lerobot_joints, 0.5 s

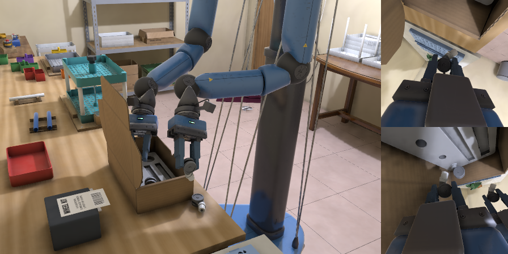R joints -27 9 70 36 -39 130, 525 107 105, 42 64 -65, -83 55 0, 33. L joints -17 -7 96 -47 -80 -69, 454 270 143, 36 65 -67, -93 15 -35, 33. Torso joints 798. Base. Camera 856 961 617, -46 -78 -42, -87 50 2
{"right_j1.pos": -27.2, "right_j2.pos": 8.6, "right_j3.pos": 70.0, "right_j4.pos": 36.5, "right_j5.pos": -38.6, "right_j6.pos": 130.2, "right_grip.pos": 35, "left_j1.pos": -17.1, "left_j2.pos": -7.1, "left_j3.pos": 95.8, "left_j4.pos": -47.5, "left_j5.pos": -80.5, "left_j6.pos": -69.1, "left_grip.pos": 35, "t1.pos": 798.1, "forward.pos": 0.0, "left.pos": 0.0, "turn_left.pos": 0.0}

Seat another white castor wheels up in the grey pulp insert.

{"right_j1.pos": -27.2, "right_j2.pos": 8.6, "right_j3.pos": 70.1, "right_j4.pos": 36.5, "right_j5.pos": -38.7, "right_j6.pos": 130.2, "right_grip.pos": 24, "left_j1.pos": -19.6, "left_j2.pos": -5.1, "left_j3.pos": 96.1, "left_j4.pos": -49.8, "left_j5.pos": -81.2, "left_j6.pos": -103.9, "left_grip.pos": 24, "t1.pos": 798.1, "forward.pos": 0.0, "left.pos": 0.0, "turn_left.pos": 0.0}
